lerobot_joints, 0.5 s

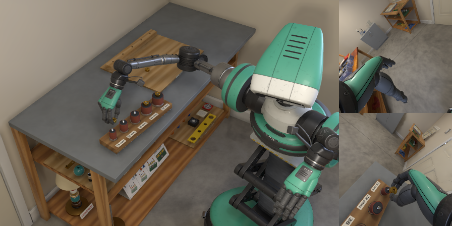R joints -35 81 65 92 98 -69 -21, 496 -539 137, 0 0 -100, 97 24 0, 17, tips 15 30 124, 24 63 125, 6 63 125, -10 43 56, -22 42 51. L joints 129 75 -69 125 91 -98 50, 441 250 308, 0 0 -100, -100 0 0, 96, tips 15 12 123, 21 -106 124, 4 -106 125, -13 -107 122, -28 -104 102. Torso joints 133. Base. Camera 1228 555 1337, -52 -54 -67, -72 69 1
{"right_j1.pos": -34.6, "right_j2.pos": 81.5, "right_j3.pos": 64.7, "right_j4.pos": 91.6, "right_j5.pos": 97.8, "right_j6.pos": -68.9, "right_j7.pos": -21.4, "right_grip.pos": 18, "right_thumb_x.pos": 15.3, "right_thumb_y.pos": 30.5, "right_thumb_z.pos": 123.8, "right_index_x.pos": 23.9, "right_index_y.pos": 62.6, "right_index_z.pos": 125.1, "right_middle_x.pos": 6.3, "right_middle_y.pos": 62.6, "right_middle_z.pos": 125.1, "right_ring_x.pos": -10.0, "right_ring_y.pos": 42.8, "right_ring_z.pos": 55.9, "right_little_x.pos": -21.7, "right_little_y.pos": 41.6, "right_little_z.pos": 51.4, "left_j1.pos": 128.7, "left_j2.pos": 74.5, "left_j3.pos": -68.7, "left_j4.pos": 125.4, "left_j5.pos": 91.2, "left_j6.pos": -98.3, "left_j7.pos": 50.3, "left_grip.pos": 100, "left_thumb_x.pos": 15.1, "left_thumb_y.pos": 12.0, "left_thumb_z.pos": 123.1, "left_index_x.pos": 21.1, "left_index_y.pos": -105.7, "left_index_z.pos": 124.2, "left_middle_x.pos": 4.0, "left_middle_y.pos": -106.2, "left_middle_z.pos": 125.3, "left_ring_x.pos": -12.5, "left_ring_y.pos": -106.9, "left_ring_z.pos": 121.5, "left_little_x.pos": -28.1, "left_little_y.pos": -104.4, "left_little_z.pos": 102.2, "t1.pos": 133.4, "forward.pos": 0.0, "left.pos": 0.0, "turn_left.pos": 0.0}

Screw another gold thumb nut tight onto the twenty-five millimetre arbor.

{"right_j1.pos": -35.6, "right_j2.pos": 83.3, "right_j3.pos": 61.2, "right_j4.pos": 90.4, "right_j5.pos": 99.0, "right_j6.pos": -64.0, "right_j7.pos": -22.1, "right_grip.pos": 3, "right_thumb_x.pos": 16.1, "right_thumb_y.pos": 43.2, "right_thumb_z.pos": 120.1, "right_index_x.pos": 22.7, "right_index_y.pos": 55.2, "right_index_z.pos": 122.5, "right_middle_x.pos": 5.9, "right_middle_y.pos": 55.9, "right_middle_z.pos": 122.5, "right_ring_x.pos": -10.3, "right_ring_y.pos": 42.3, "right_ring_z.pos": 56.0, "right_little_x.pos": -21.1, "right_little_y.pos": 41.0, "right_little_z.pos": 51.8, "left_j1.pos": 128.7, "left_j2.pos": 74.5, "left_j3.pos": -68.7, "left_j4.pos": 125.4, "left_j5.pos": 91.2, "left_j6.pos": -98.3, "left_j7.pos": 50.3, "left_grip.pos": 100, "left_thumb_x.pos": 15.1, "left_thumb_y.pos": 12.0, "left_thumb_z.pos": 123.1, "left_index_x.pos": 21.1, "left_index_y.pos": -105.7, "left_index_z.pos": 124.2, "left_middle_x.pos": 4.0, "left_middle_y.pos": -106.2, "left_middle_z.pos": 125.3, "left_ring_x.pos": -12.5, "left_ring_y.pos": -106.9, "left_ring_z.pos": 121.5, "left_little_x.pos": -28.1, "left_little_y.pos": -104.4, "left_little_z.pos": 102.2, "t1.pos": 133.4, "forward.pos": 0.1, "left.pos": 0.0, "turn_left.pos": 0.0}
